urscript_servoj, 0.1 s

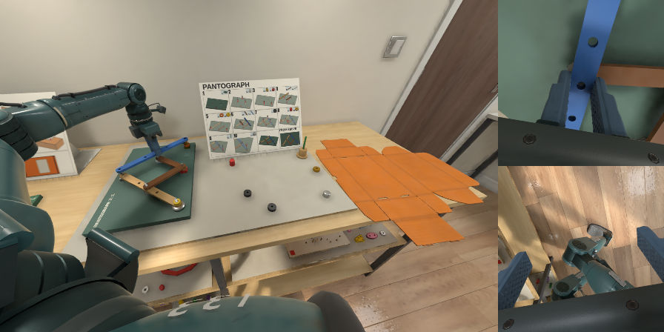R joints 85 109 -74 131 -81 98 -100, 248 -431 112, 0 0 -100, -84 -55 0, 110. L joints 110 73 -114 68 97 -87 -20, 453 573 75, 1 0 -100, -24 -97 0, 22. Torso joints 308. Base. Camera 108 34 427, 72 31 -63, 40 -92 0
servoj([1.4878, 1.9085, -1.2831, 2.2910, -1.4092, 1.7074, -1.7527]) # right
rq_move(0) # right
servoj([1.9168, 1.2700, -1.9855, 1.1809, 1.6982, -1.5242, -0.3562]) # left
rq_move(205) # left
set_torso([0.308])
set_base([0.000, 0.000, 0.0000])

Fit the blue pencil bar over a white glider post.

servoj([1.9037, 1.2652, -1.9857, 1.1733, 1.7021, -1.5123, -0.3588]) # left
rq_move(228) # left
set_base([0.000, 0.000, -0.0002])
